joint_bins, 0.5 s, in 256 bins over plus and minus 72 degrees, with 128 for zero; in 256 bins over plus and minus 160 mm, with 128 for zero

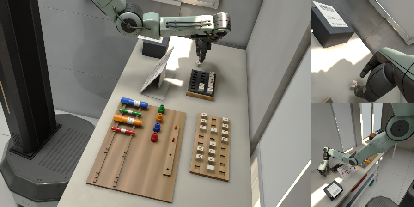R joints -21 40 60 39 -99 -93, 609 333 59, 6 6 -100, -49 87 2, 14, tips 20 32 149, 20 80 150, 8 52 89, -13 48 79. Torso joints 638. Base. Camera 767 -869 805, -20 72 -67, 93 36 11

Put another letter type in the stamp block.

125 106 167 109 153 201 32 128 128 128 128 128 128 128 128 128 128 128 128 128 128 128 128
